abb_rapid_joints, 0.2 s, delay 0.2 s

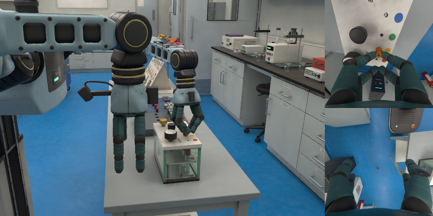R joints 23 109 -14 124 -71 88 117, 350 -384 279, 0 0 -100, 0 100 0, 112, tips 19 -66 131, 19 66 131, -19 66 131, -19 -66 131. L joints 89 15 -95 78 93 -73 -101, 518 -25 167, 6 -21 -98, 96 28 0, 7, tips 18 11 131, 19 -12 131, -19 -8 129, -19 7 129. Torso joints 727. Base. Camera 375 -918 540, 6 95 -32, 100 -7 0
T_ROB_R: MoveAbsJ [22.6,108.7,-14.3,123.6,-70.5,88.0,117.3], vmax, fine, tool0;
T_ROB_R: g_MoveTo 111.7;
T_ROB_R: Set_thumb [18.6,-65.8,131.2];
T_ROB_R: Set_index [18.6,65.7,131.2];
T_ROB_R: Set_middle [-18.6,65.7,131.2];
T_ROB_R: Set_ring [-18.6,-65.7,131.2];
T_ROB_L: MoveAbsJ [89.1,15.0,-94.6,78.3,92.6,-72.9,-100.7], vmax, fine, tool0;
T_ROB_L: g_MoveTo 7.1;
T_ROB_L: Set_thumb [18.5,11.4,130.5];
T_ROB_L: Set_index [18.6,-12.0,130.6];
T_ROB_L: Set_middle [-18.6,-8.0,128.9];
T_ROB_L: Set_ring [-18.6,7.2,128.8];
Set_torso [727.5];
Set_base [0.0,0.0,0.0];

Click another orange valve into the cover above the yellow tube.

T_ROB_R: MoveAbsJ [22.3,108.6,-14.0,123.6,-70.6,88.1,117.4], vmax, fine, tool0;
T_ROB_L: MoveAbsJ [88.5,14.9,-94.8,78.0,92.2,-72.5,-100.9], vmax, fine, tool0;
T_ROB_L: g_MoveTo 0.0;
T_ROB_L: Set_thumb [18.5,7.2,129.1];
T_ROB_L: Set_index [18.6,-5.7,128.2];
T_ROB_L: Set_middle [-18.6,-7.7,128.9];
T_ROB_L: Set_ring [-18.6,6.4,128.6];
